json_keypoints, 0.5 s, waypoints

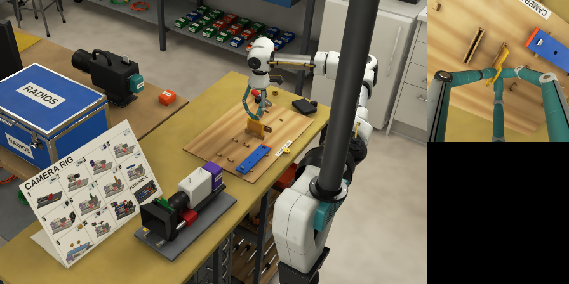R 497 -566 106, 0 3 -100, 1 100 3, 2, tips 0 -9 199, 5 4 199, -5 4 199. Base. Camera -286 839 1300, 44 -63 -64, -82 -58 1
{"arm": {"points": [497.4, -569.9, 225.6, 496.8, -577.1, 105.4, 497.1, -555.3, 106.0], "thumb": [0.0, -8.5, 199.1], "index": [5.3, 4.3, 198.8], "middle": [-5.0, 4.2, 199.0]}, "base": [0.0, 0.0, 0.000]}

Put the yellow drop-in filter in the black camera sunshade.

{"arm": {"points": [497.4, -569.5, 252.1, 496.9, -575.9, 131.9, 497.2, -555.5, 132.5], "thumb": [0.0, -0.4, 195.9], "index": [-1.7, -2.7, 195.8], "middle": [4.0, -2.8, 195.0]}, "base": [0.0, -0.1, 0.000]}
